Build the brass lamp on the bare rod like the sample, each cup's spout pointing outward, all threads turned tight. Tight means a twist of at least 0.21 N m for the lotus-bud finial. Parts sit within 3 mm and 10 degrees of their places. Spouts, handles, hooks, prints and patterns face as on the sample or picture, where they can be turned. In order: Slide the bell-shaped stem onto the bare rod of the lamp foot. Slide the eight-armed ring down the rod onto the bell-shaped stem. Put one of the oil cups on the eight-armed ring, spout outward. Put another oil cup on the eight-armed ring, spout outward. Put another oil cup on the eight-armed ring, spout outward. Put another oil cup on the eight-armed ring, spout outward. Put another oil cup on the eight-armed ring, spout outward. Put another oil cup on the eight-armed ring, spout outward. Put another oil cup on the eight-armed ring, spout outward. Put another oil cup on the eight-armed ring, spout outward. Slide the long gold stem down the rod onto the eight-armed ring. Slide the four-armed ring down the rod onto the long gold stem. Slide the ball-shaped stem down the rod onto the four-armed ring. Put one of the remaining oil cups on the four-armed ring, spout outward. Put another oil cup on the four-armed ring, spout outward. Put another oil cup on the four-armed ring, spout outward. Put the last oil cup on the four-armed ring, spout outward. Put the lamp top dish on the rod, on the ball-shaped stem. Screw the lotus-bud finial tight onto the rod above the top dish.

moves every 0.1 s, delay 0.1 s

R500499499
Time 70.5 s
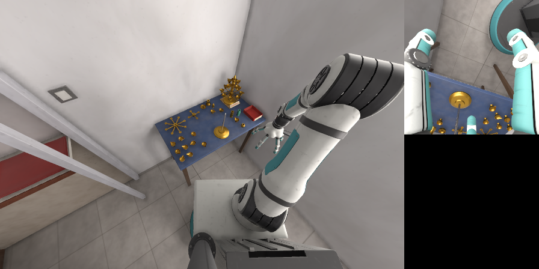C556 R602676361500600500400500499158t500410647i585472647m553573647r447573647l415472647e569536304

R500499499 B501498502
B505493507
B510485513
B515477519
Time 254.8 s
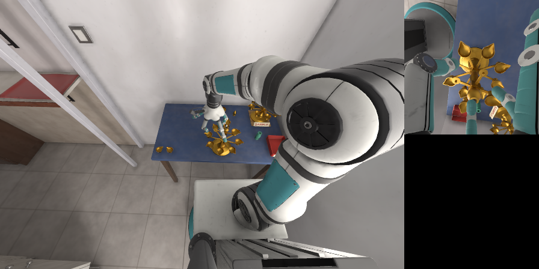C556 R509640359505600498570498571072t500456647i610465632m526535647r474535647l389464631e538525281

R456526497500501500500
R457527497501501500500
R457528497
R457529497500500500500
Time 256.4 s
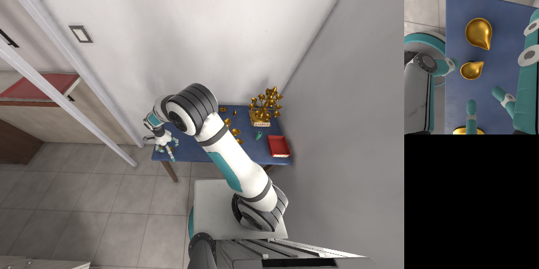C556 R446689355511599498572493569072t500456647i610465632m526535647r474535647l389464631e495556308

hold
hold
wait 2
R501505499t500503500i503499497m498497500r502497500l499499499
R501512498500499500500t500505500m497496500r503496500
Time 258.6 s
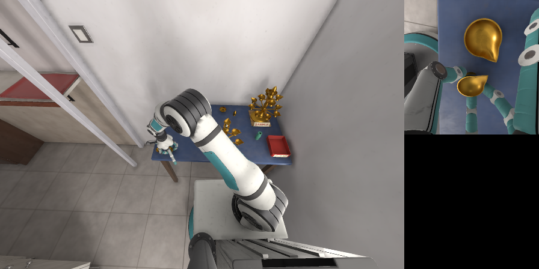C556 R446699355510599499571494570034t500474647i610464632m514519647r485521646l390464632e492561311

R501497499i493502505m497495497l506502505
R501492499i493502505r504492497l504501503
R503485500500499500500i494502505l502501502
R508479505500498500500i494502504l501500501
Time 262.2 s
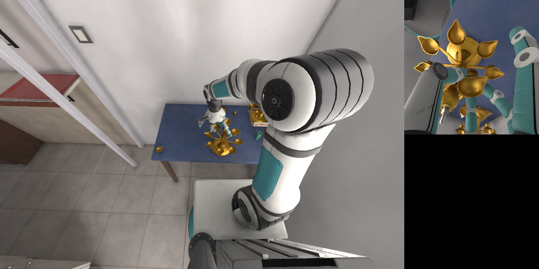C556 R520652367512599501539495592033t500475647i589471645m514518646r485520647l405469643e538527290

hold
hold
hold
Rt500507497m499497499r502494498l496499498
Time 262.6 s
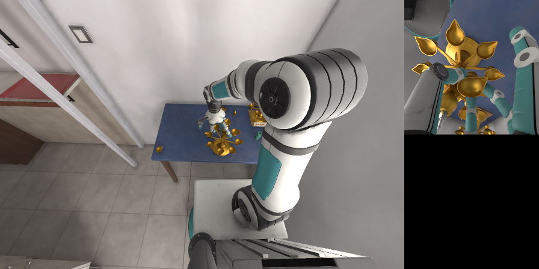C556 R520653368512599501539495592033t500476647i589471645m515519646r484521647l405469643e537528291

R501500499t500502499m500499499r501498499l499500499
Rt500499500m500501500r499500500l501500500
hold
Rt500499500m501501500r499500500l503501502
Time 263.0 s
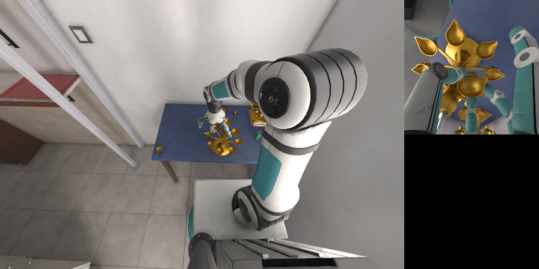C556 R520653368512599501539495592036t500474647i589471645m515520646r483522647l405469643e537528291

Rr500501500l501500501
Rt500497499i504499498m502503500r499503499l499500500
Rt500494499i511497494m504506500r497505499l491497494
Rt500491500i516495491m506508501r495507500l487496491
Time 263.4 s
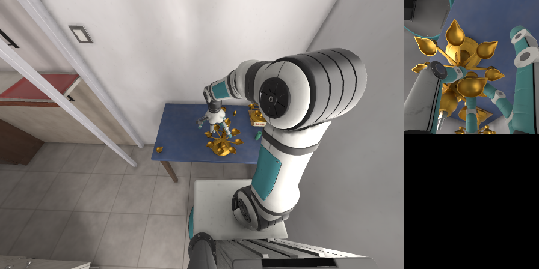C556 R520653368512599501539495592042t500471646i593470643m517522646r482524647l403468642e537528291

Rt500492500i516495490m505508500r495506500l491497494
Ri512496491r497504500l489497491
hold
Rt500499500i504499496l493498494
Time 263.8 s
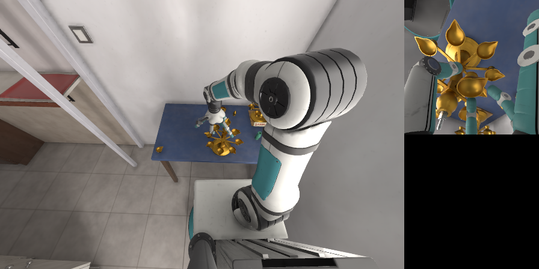C556 R520653368512599501539495592058t500463646i609465633m521530646r478530647l391465633e537528291

Ri504499497
Rl498499498
hold
hold
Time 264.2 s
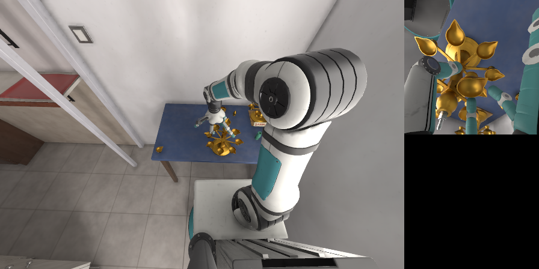C556 R520653368512599501539495592059t500463646i612464630m522530646r478530647l388464630e537528291

R500492499t500496500m502503500r498503500
R498485498500499500500t500493500m504506500r497505500
R492483498500496501500r497505500
R485485497499493501500t500497500
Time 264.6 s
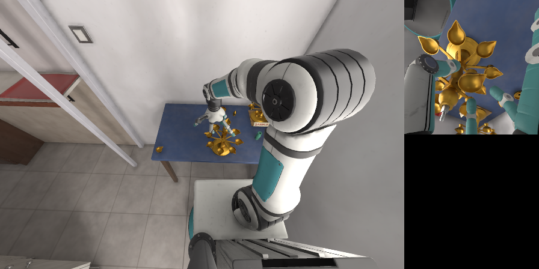C556 R518648367512599501536495593069t500457646i612464629m525535646r475534647l388464630e538527288

R473490496499490501500m501501500
R463495494498487501500
R456501493498485502500
R453506493498484502500
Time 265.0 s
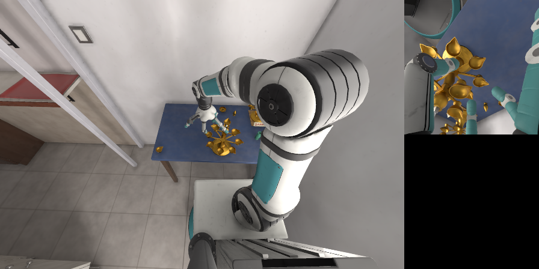C556 R502646365510599501518498598072t500456647i613464629m526536646r474536647l388464630e534527289

R453512493498483502500
R454516493498483503500
R456519493499483503500
R457522493499483502500
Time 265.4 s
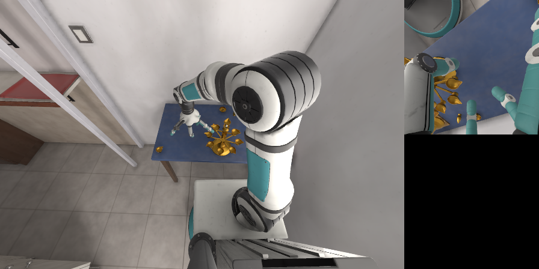C556 R481653363508600500492500600072t500456647i613464629m526536646r474536647l388464630e525531294

R457524493499483502500
R457525494499483503500
R458525493499483503500
R459525493499484503500
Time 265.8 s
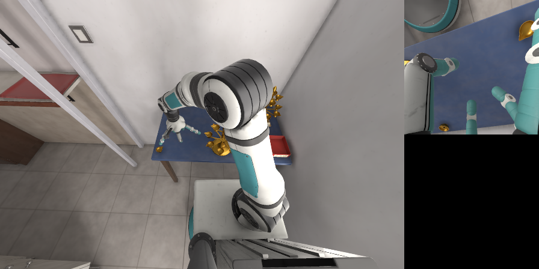C556 R462664360505600500466502594072t500456647i613464629m526536646r474536647l388464630e513538301

R459526493499484503500
R459526494500483502500
R459526494500483502500
R459526493500483503500
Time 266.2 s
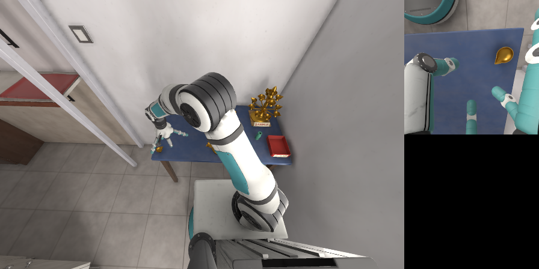C556 R443677358503600500443502582072t500456647i613464629m526536646r474536647l388464630e500549305

R463525493500484503500
R469522495500487502500
R480518497500490502500
R490514498500493502500
